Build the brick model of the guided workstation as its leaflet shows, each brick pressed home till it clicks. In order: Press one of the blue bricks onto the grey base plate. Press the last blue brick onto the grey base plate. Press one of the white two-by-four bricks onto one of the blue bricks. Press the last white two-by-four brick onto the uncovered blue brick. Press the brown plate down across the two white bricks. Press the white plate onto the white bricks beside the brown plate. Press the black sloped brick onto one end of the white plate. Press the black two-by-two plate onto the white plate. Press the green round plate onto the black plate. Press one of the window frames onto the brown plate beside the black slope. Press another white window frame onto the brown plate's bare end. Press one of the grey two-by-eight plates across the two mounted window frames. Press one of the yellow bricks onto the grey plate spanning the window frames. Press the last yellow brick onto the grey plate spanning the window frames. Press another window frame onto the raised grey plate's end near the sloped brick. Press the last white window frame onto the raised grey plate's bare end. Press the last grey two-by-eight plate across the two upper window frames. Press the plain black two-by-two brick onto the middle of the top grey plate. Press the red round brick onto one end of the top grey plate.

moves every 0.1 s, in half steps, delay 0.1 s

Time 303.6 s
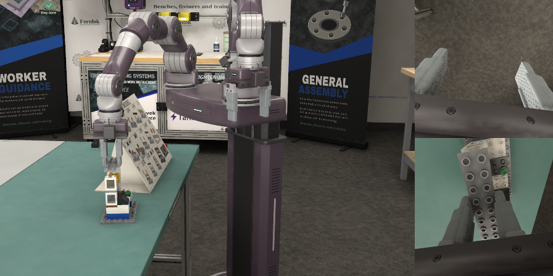C514 R431613611500600500600500507031e451515663 L528572581500600500584500555094e528471636

R500498506
hold
R500498503
hold
hold
R500504503501500499500
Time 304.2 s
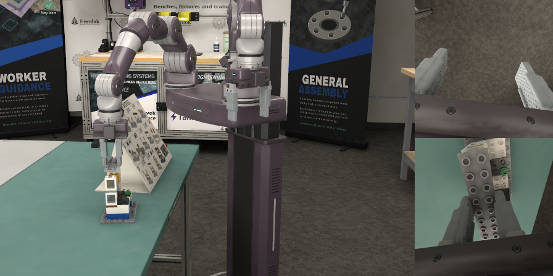C514 R431613611500600500600500507031e451515664 L528572581500600500584500555094e528471636

R502510504503502500500
R502512504
R502510504500500500500
R500508503
R500504503
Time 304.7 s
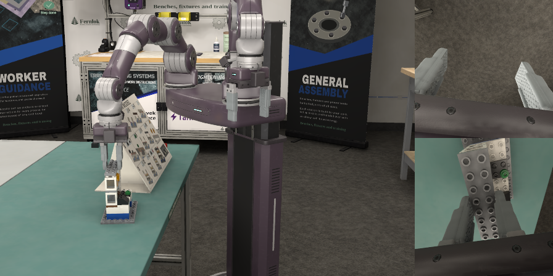C514 R432616611500600501600500506031e451517663 L528572581500600500584500555094e528471636

hold
hold
R500506503
R500512503
R500514503
R500518503
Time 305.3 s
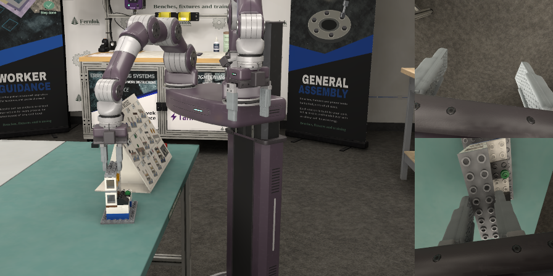C514 R431617611500600501600500506031e451518662 L528572581500600500584500555094e528471636

hold
hold
R500508503
R500502503
R500500503
